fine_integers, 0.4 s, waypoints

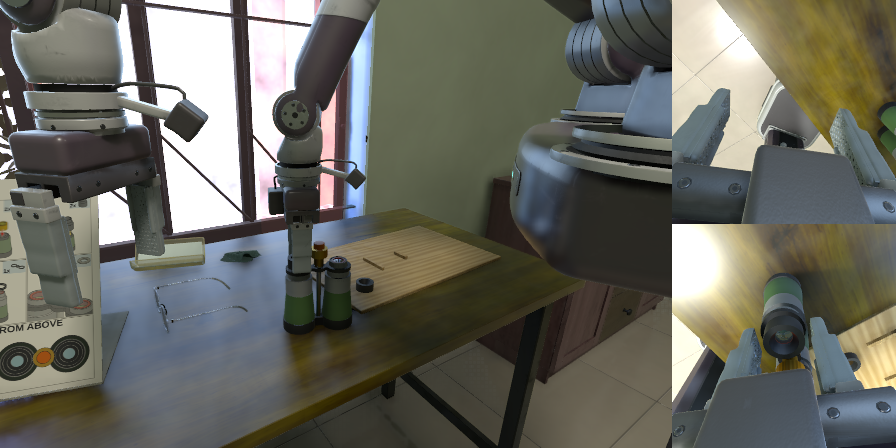R 445 7 127, 0 0 -100, 65 -76 0, 47. L 466 291 226, -1 -1 -100, 25 -97 0, 94. Base. Camera 133 481 382, 44 -84 -33, -88 -47 3
44537,664,12730,-29480,-10843,48,4733,46590,29135,22560,31105,4014,-104,9400,0,0,0

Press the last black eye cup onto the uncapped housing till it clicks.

44465,632,13566,-29479,-10850,52,4733,46619,29122,22528,31106,4015,-107,9400,0,-8,0
